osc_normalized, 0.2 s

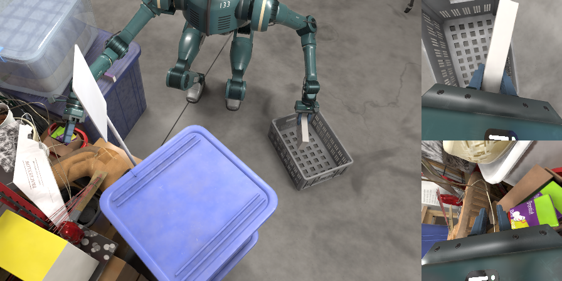R 744 -419 605, 90 -2 -44, -34 -67 -66, 23. L 219 524 275, 35 6 -93, 19 -98 1, 33. Camera 1244 249 1703, -49 -10 -87, -22 97 1

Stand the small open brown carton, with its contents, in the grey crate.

[0.062, -0.001, -0.031, 0.001, 0.000, 0.006, 0.64, 0.000, 0.000, 0.000, 0.000, 0.000, 0.000, 0.49]
